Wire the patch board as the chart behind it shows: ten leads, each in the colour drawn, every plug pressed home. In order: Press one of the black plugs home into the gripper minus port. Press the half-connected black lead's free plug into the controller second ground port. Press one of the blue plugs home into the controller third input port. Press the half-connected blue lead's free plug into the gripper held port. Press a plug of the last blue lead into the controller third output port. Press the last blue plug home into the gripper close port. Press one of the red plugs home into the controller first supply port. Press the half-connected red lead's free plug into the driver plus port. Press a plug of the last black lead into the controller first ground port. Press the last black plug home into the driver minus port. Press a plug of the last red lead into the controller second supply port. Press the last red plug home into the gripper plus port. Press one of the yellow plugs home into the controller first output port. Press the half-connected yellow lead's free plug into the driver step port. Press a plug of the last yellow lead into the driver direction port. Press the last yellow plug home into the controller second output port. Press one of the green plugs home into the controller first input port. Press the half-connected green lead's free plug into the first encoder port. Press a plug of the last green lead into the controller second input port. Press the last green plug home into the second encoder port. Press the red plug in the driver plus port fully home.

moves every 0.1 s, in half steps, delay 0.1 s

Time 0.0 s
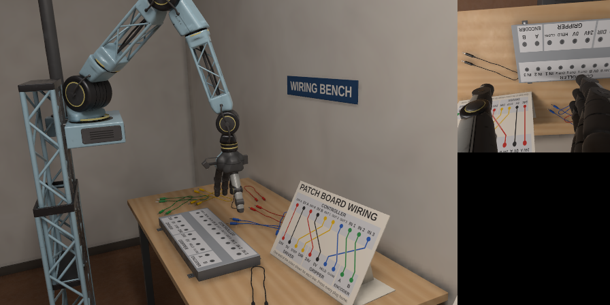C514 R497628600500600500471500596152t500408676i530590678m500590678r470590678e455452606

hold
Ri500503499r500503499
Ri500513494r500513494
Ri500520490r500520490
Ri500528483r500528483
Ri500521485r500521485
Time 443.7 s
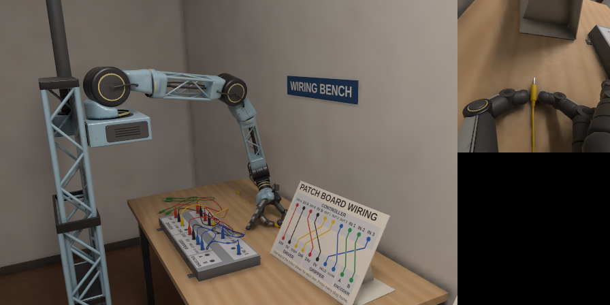C514 R545687671519568429409486462015t500480658i530624657m500518660r470622659e499539676

R497504499t500501501m500499500r500502498
R497506499t500501500m500497499
Rt500505498i500495504m500491496r500499500
R497506499t500509495i500493506m500485492r500497503
Rt500511494i500492506m500483490r500494505
Rt500510495i500492506m500486492r500492506
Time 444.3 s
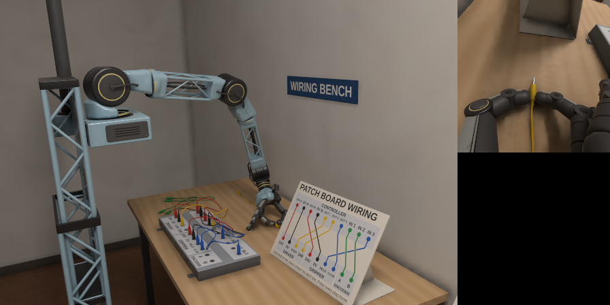C514 R544687671519568429408486462006t500482656i530621660m500512658r470620661e499539676

Rt500511495i500492506r500490507
Ri500492505m500485492r500491507
R501496497t500512494i500492505
R501486497i500492505m500484491r500492506
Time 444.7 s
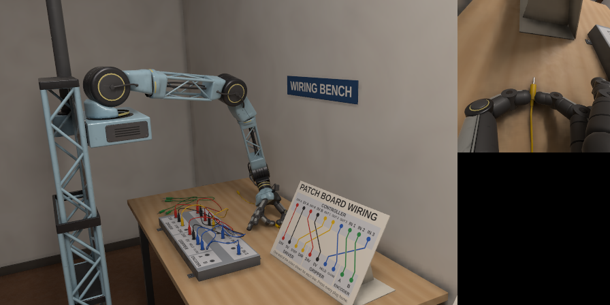C514 R544687671519568429409485462005t500483657i530611667m500512658r470617664e499540676

R502470499t500512494i500492505m500483491r500492506
R500458500i500492505m500483490
R500456500t500509495i500492504m500487493
R502460499t500505497i500494503m500492496r500498501
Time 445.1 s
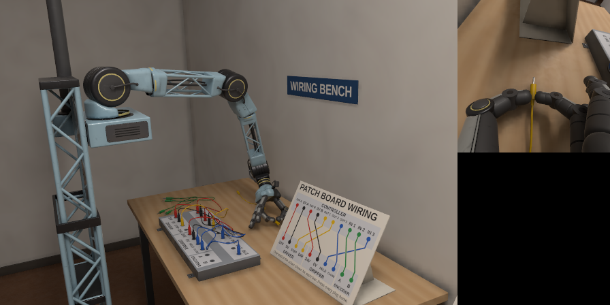C514 R544682671519568429409486462004t500484658i530601673m500512659r470609670e500534676

R500476500
Ri500497501r500501499
hold
hold
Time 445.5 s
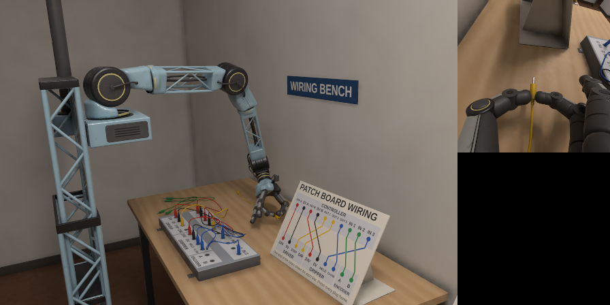C514 R544677671519568429409486462004t500484658i530594676m500512659r470603673e501528676

R500478500t500506496i500501500m500491495
R500452500t500507496m500490494
R500418500t500508495m500488493
R495396498503502501500t500507496m500489494
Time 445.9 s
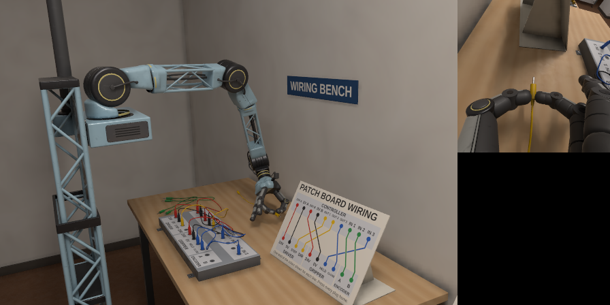C514 R544672671519568429409486462004t500484658i530595676m500512659r470603674e501524675

R491376500505502502500t500508495m500488493
R485372500507504506500t500510494m500485491
R465388495516508511500t500512493m500482489
R444410492525512513500t500513492m500480487e499376428
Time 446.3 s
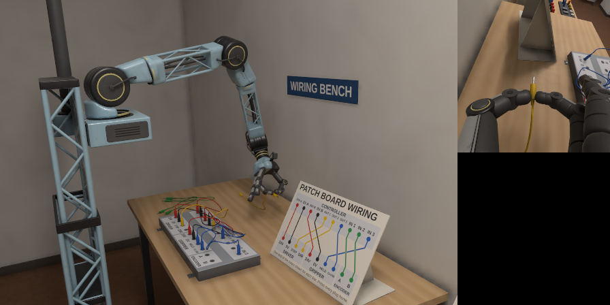C514 R541645671517572432408486462004t500484658i530595677m500512659r470603674e501492667

R427436484536516517500t500514491m500478486e502386410
R414458483544518520500t500515490m500477484e503400396
R410476483546520521500t500516490m500476484e505416387
R414484483546520521500e507436381
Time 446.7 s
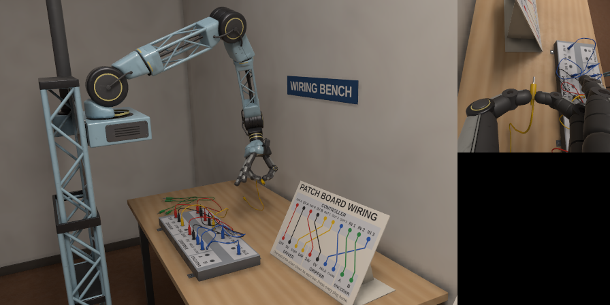C514 R525634669503588453406486468004t500484658i530595677m500512659r470603674e500470647

R418488481546520521500
R422492481546518519500
R428496481542516517500
R433498481541516515500
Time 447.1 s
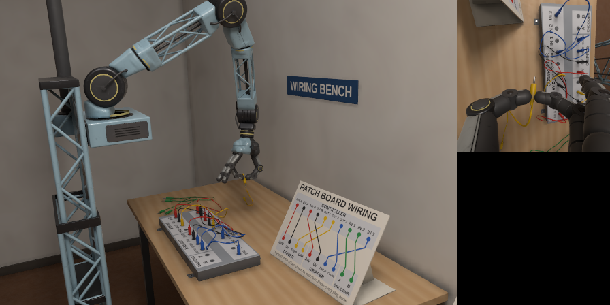C514 R509632666489597480405484474004t500484659i530595677m500511659r470603674e501463629

R436500484541516515500
R441502480539516514500
R445506478538514512500
R446506480537512510500
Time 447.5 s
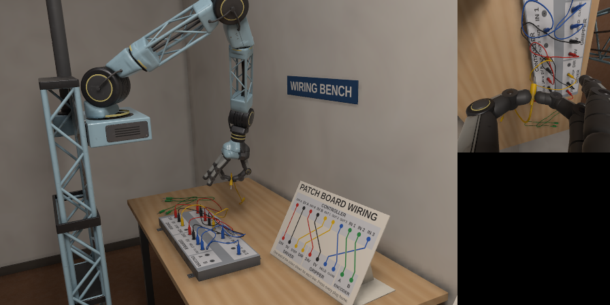C514 R496632663480598508404482480004t500484659i530595677m500511659r470603674e502463604

R446506482536514508500
R445508478535514506500
R443510479535512505500
R440510478534510503500
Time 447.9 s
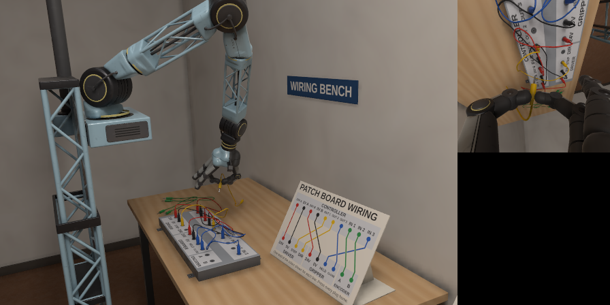C514 R484633659477591533403481484004t500484659i530595677m500511659r470603674e502470578

R440510478533510501500
R438516477535512500500
R422536475536512497500
R404556474536512493500e481628401
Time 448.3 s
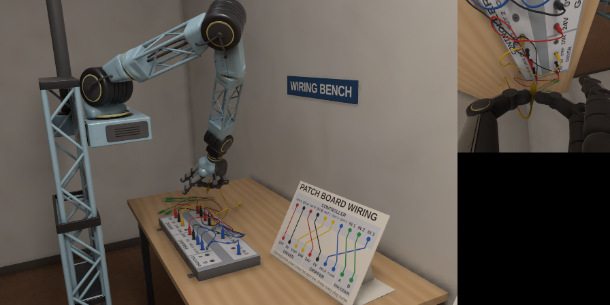C514 R472635655480581555402484487004t500484659i530595677m500511659r470603674e497485553

R404574480531508491500t500517488m500477485e505632456
R424592490519506489500e531628511
R442596497510502487500e541620543
R457586501501500487500e538602551
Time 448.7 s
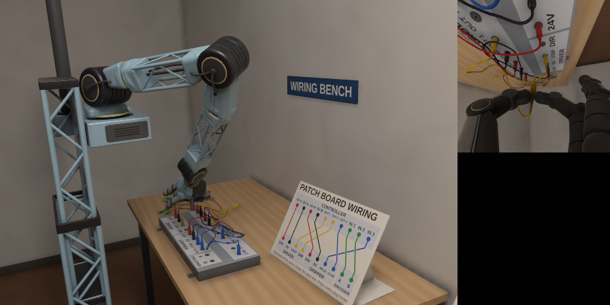C514 R452653652490567573401494491004t500484659i530595677m500511659r470603674e500518545

R469564498498500490500e526574545
R484544498e516544526
R496524502t500516489i500499500m500479487e505524511
R502508499t500515490m500481488e503504507
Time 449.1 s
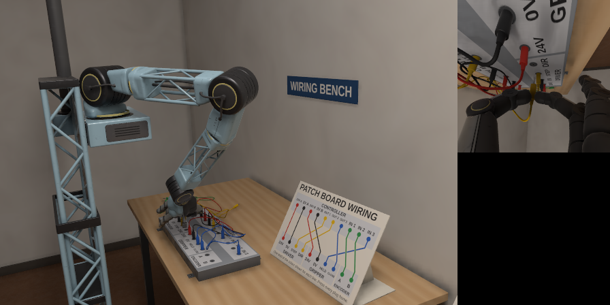C514 R447665652494568573400500491004t500484659i530595677m500511659r470603674e503529549

Rt500512492i500497501m500486492r500503498e501500506
Rt500509494m500490495
Ri500499500r500504497
Ri500501500m500489494r500505497
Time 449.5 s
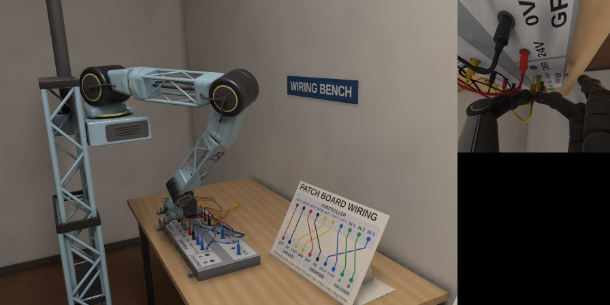C514 R447666652494568573400500491004t500484659i530592677m500512660r470602674e503530550

hold
hold
R500502500499500498500
R501506497
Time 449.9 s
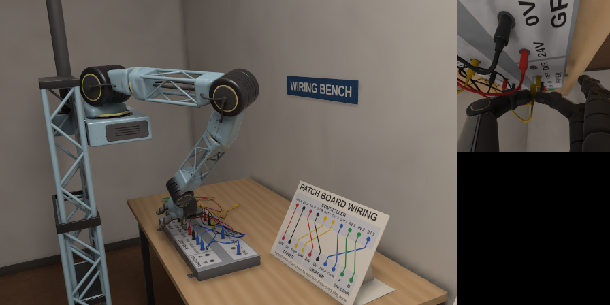C514 R447666652494568573400500491004t500484659i530594677m500512660r470606671e503530550

R501508497498500496500
R500510496
R499512498499500498500
R502512499499500498500
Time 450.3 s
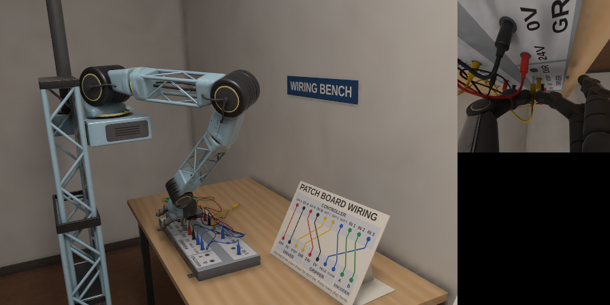C514 R447668651495569572400502491004t500484659i530594677m500512660r470607671e504531551

R502510499
R500512500
R500512500
R500512500
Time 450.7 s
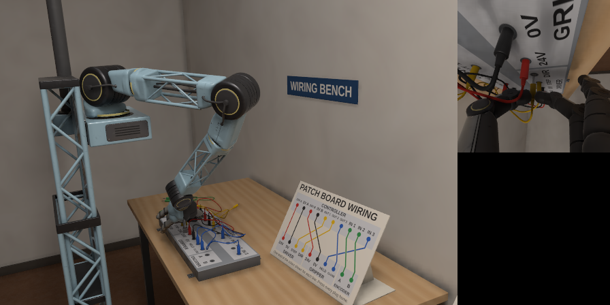C514 R447670651495569572400503491004t500484658i530594677m500512660r470607671e504534552

R500510500
hold
Rt500510495i500501499m500487493r500501499
Rt500512494m500484491
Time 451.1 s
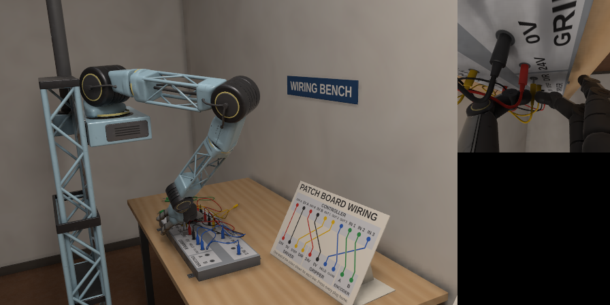C514 R448672651495569572400503491004t500484658i530594677m500512660r470607671e504535552

Rt500513493m500482489
R500502500t500517489m500476484
R500506500t500519488m500473481
R500508500t500520486m500471479
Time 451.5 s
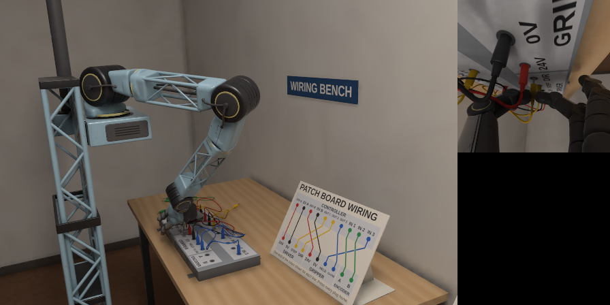C514 R448672651495569572400503491004t500484659i530595676m500512660r470604673e504535552

R500510500
Rt500518488i500502499m500473481r500506496
Rt500510492i500513493m500484489r500513491
Rt500499498i500521488m500499497r500520485
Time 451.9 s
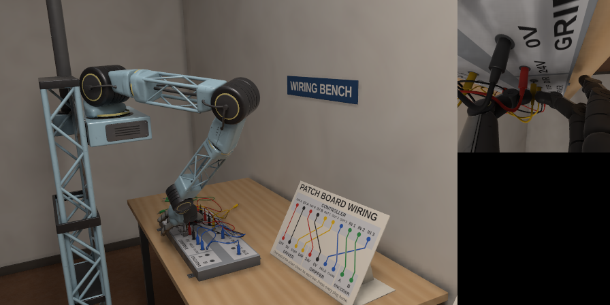C514 R448673651495569572400503491004t500485659i530595676m500512660r470604673e504536552

R498502501t500495500i500519489m500506500r500517487
R499502503t500494499i500516489m500508500r500509492
R501502506i500512491r500505496
R500502509t500498500m500503501r500503497
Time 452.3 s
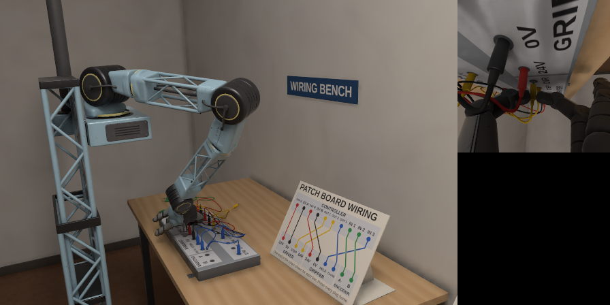C514 R448673651495569572400503491014t500480658i530619662m500517660r470621660e504536553

R500502509
R499502507t500505500m500497500
R500502504t500506500m500494500r500501499
R499502503t500506500
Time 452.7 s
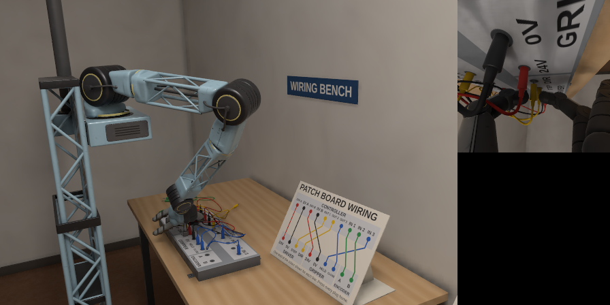C514 R448674653496569572400503491015t500480658i530623658m500519660r470624657e505537554

R500502500t500504500m500495500
R500504500t500502498i500501499m500495497r500499501
R500508500t500509494i500498502m500484490r500494505
R498510501t500515490i500494505m500474482r500493506
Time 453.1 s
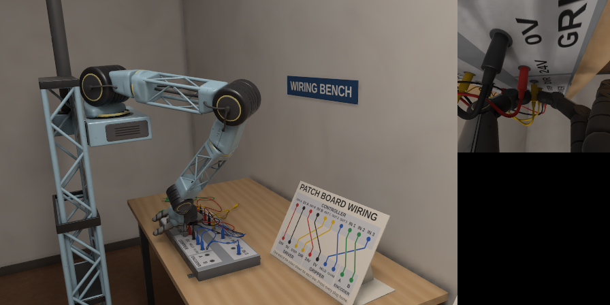C514 R448674653495569572400503491007t500484658i530623658m500515661r470624657e505537554

R498512501t500517490i500491507m500472481r500492506
R500516500i500491507r500492506
R499518498i500494504r500492506
R498520501i500497502r500492505
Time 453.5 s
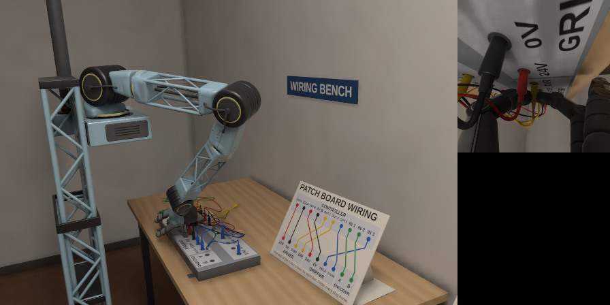C514 R448676653496569572400503491005t500485656i530610669m500514659r470614665e505539554

R498520501r500492505
R497520499r500492505
Ri500502498r500492505
R497522499r500492505
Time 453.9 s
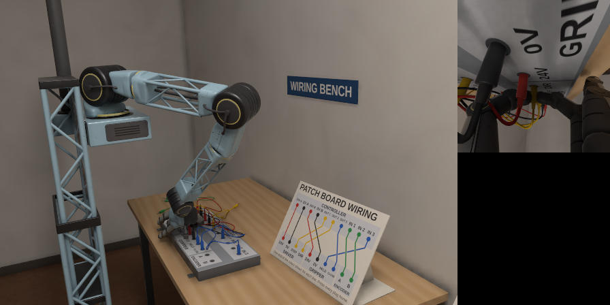C514 R448677653496569572400503491005t500485656i530606672m500514659r470605671e505540554

Rr500493504
R498518501
hold
hold
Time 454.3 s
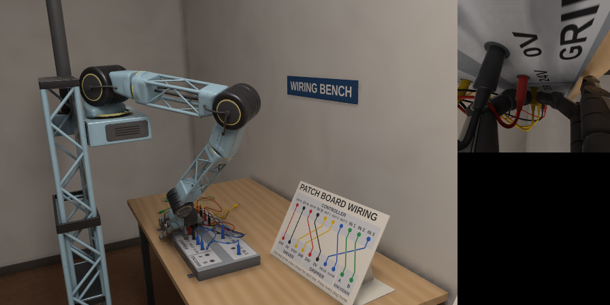C514 R448677653496569572400503491005t500485656i530602674m500514659r470598676e505540555

hold
Ri500506497
R498510501t500514492i500510494m500476485r500503498e493514490
R498506501t500506497i500514490m500487494r500514492e495508489
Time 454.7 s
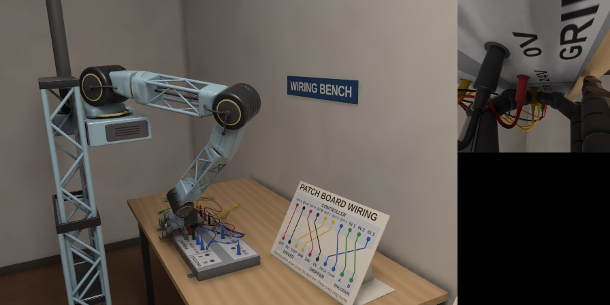C514 R448677653495569572400503491005t500485656i530604673m500514659r470597676e505540555

R498504501t500498501i500510493m500501500r500521487e498506494
R499500498t500495501i500513489m500505501
R502486488t500495502i500509492m500506502r500514490
R504468479500500500500t500495502i500505496m500505502r500510492
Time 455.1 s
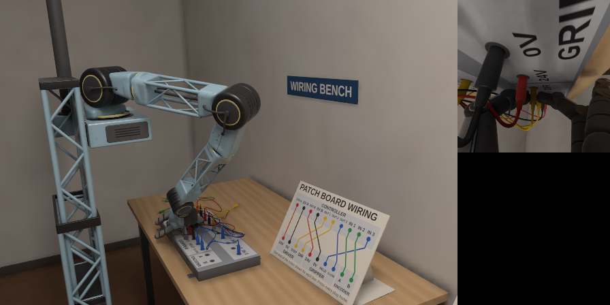C514 R448677652495569572400503491011t500481657i530618662m500516659r470617664e504540554

R514450472491500504500t500497501i500503497m500502501e496428486
R523440473483500507500t500499500
R528434475477500508500t500501500i500505496
R530432485477498508500t500501500i500505496
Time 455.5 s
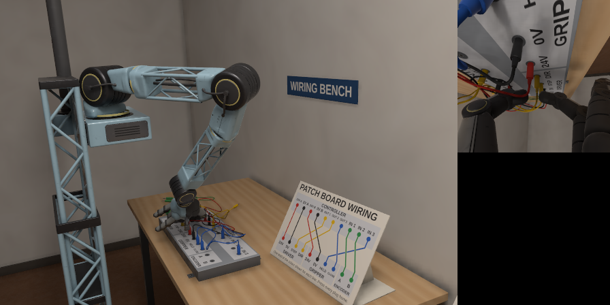C514 R451666646493575566400499491017t500478658i530617663m500519661r470625657e505526552

R532428497480496509500
R530426504480494509500i500505496e502364569
R533426512480492509500e489370566
R539430529482482510500e482384558
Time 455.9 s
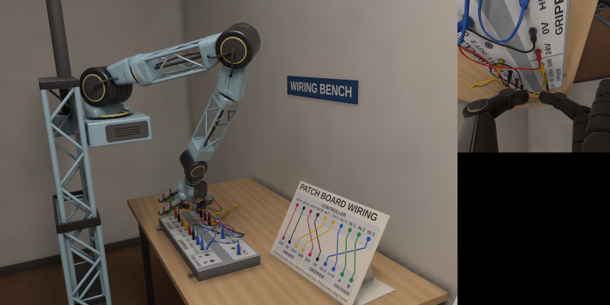C514 R457651645487583554401491489016t500479658i530623659m500519661r470625657e508497567

R545436544487474510500e478406536
R547440554487470510500e479438511
R549454568480458504500e494466537
R548470586473444499500e516486587
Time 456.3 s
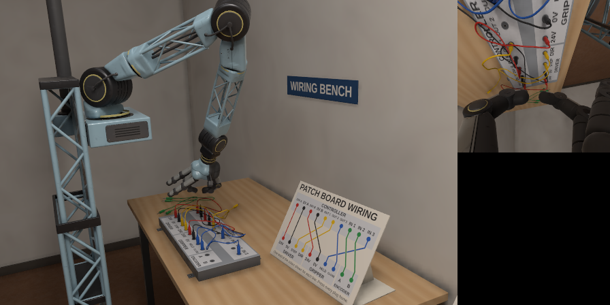C514 R466637654472587540405482472016t500479658i530623659m500519661r470625657e504476576

R537482600473436492500e525498622
R522486597476434484500e523508628
R511488585480432474500e521520613
R507490576484430468500e520534596
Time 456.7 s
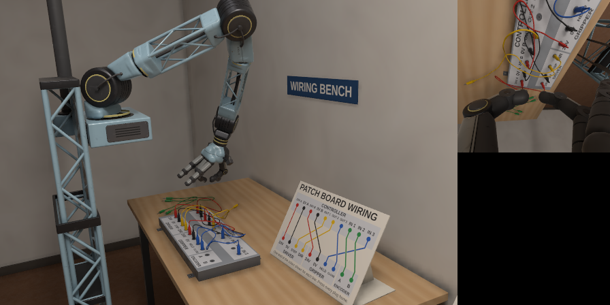C514 R473633674471595504429481432016t500479658i530623659m500519661r470625657e509476602

R510494572488432466500e516540591
R509498566489434465500e502516610
R511500561493434464500e484490629
R516502563494432461500e475480633
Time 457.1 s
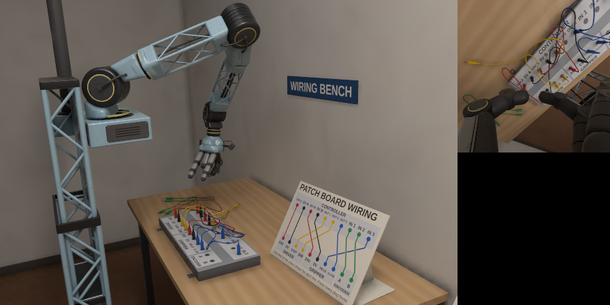C514 R476631688497599488466488407016t500479658i530623659m500519661r470625657e510479624

R521504563497432462500e469482625
R526506561500432461500e467486610
R527508558505430461500e470496592
R527510558507430462500e479510572
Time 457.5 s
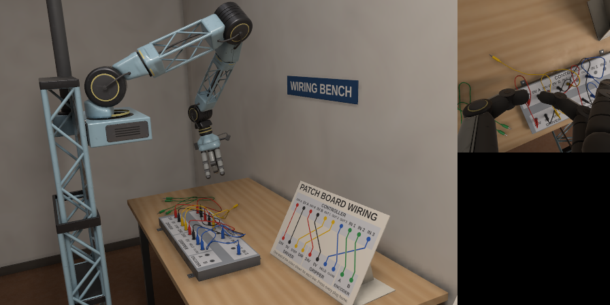C514 R482632700526596492506490401016t500479658i530623659m500519661r470625657e505477642

R530512559510432463500e489520555
R531516556514436466500e498530536
R529518553515438469500e507538517
R530520550517442473500e530562478
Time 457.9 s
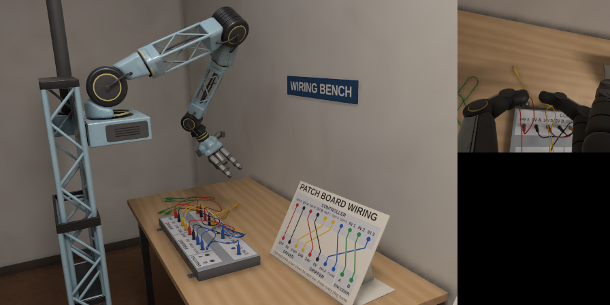C514 R490633713548586516549489413016t500479658i530623659m500519661r470625657e502479653

R532522549519444474500e546576450
R533544547521448478500e547592451
R531578546518452481500e539610470
R520610537514464487500
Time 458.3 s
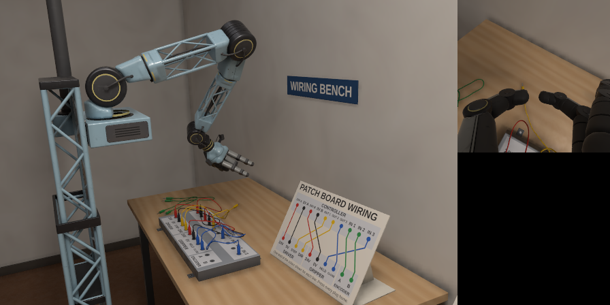C514 R498642726550572548578486439016t500479658i530623659m500519661r470625657e510497647

R512630519510478493500
R504632505506488498500
R500624500504492498500
R497606499
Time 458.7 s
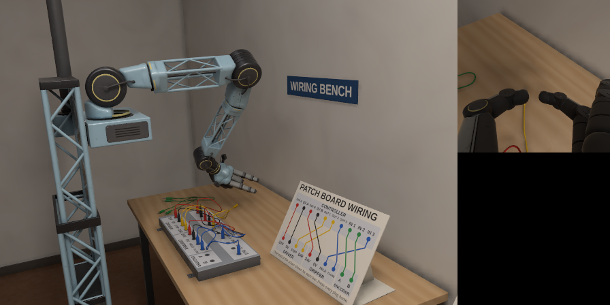C514 R501667730547568557584486448016t500479658i530623659m500519661r470625657e514524647

R498588494
R495562493
R496540495
R497522497
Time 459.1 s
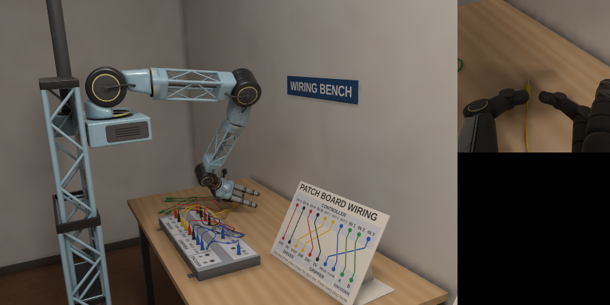C514 R500680730546568557584486448016t500479658i530623659m500519661r470625657e513535648

hold
hold
hold
R500500500
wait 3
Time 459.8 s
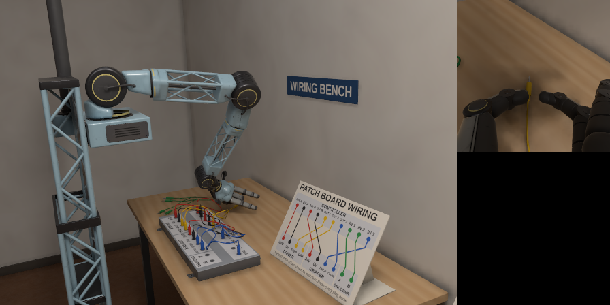C514 R500682730546568557584486448016t500479658i530623659m500519661r470625657e513538648

R501500502
R501500506
R500500511500498500500
R500502511
R502502510
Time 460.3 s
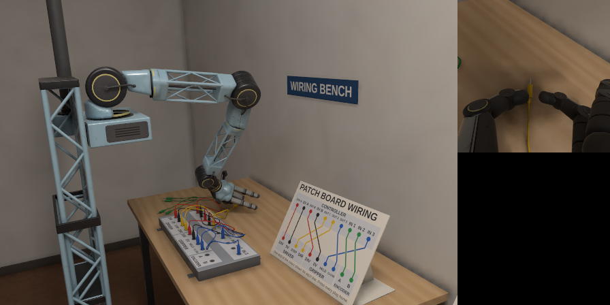C514 R500682732546568558585486449016t500479658i530623659m500519661r470625657e512538649

R502504510
R501506508
R500508504
R501510502
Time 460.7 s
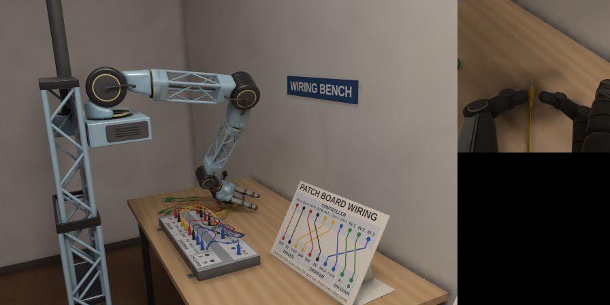C514 R501683733546568558585486449016t500479658i530623659m500519661r470625657e512539650

R500510500
R500510500
R499512498
R499512498
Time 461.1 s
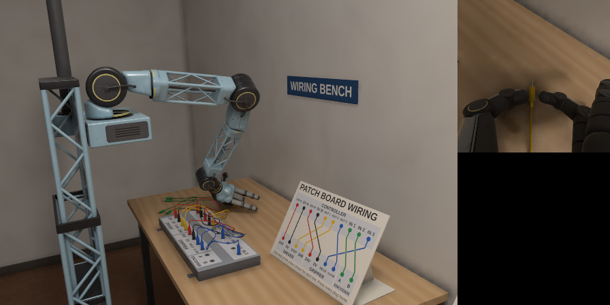C514 R501685734546568558585486449016t500479658i530623659m500519661r470625657e512540650

R500510500
R501510502
R500512500
R499512498
